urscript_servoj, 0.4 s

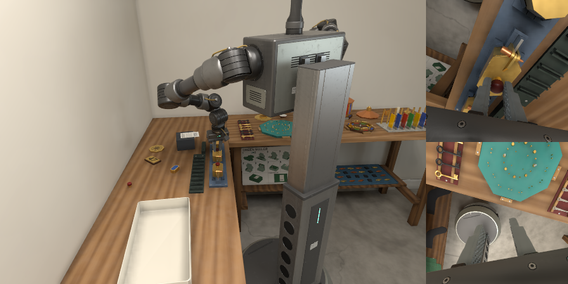R joints 105 50 -118 121 -71 0 -21, 440 -341 283, 0 0 -100, -1 -100 0, 40. L joints 65 26 -107 114 -67 -45 158, 396 153 88, 23 -6 -97, 26 97 0, 20. Torso joints 902. Base. Camera -741 802 762, 79 -43 -43, -50 -87 -4
servoj([1.8387, 0.8748, -2.0585, 2.1045, -1.2435, 0.0055, -0.3743]) # right
rq_move(163) # right
servoj([1.1340, 0.4526, -1.8713, 1.9961, -1.1670, -0.7867, 2.7618]) # left
rq_move(209) # left
set_torso([0.902])
set_base([0.000, 0.000, 0.0000])

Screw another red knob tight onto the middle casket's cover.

servoj([1.1342, 0.4520, -1.8714, 1.9960, -1.1680, -0.7864, 2.7629]) # left
rq_move(185) # left
set_base([0.000, 0.000, -0.0004])
